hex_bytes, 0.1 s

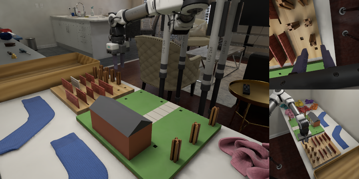R -81 278 860, 1 100 0, 73 0 68, 32. Base. Camera 406, 0 43 90, 100 0 0

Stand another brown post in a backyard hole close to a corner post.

81080181B800800800B55800800800
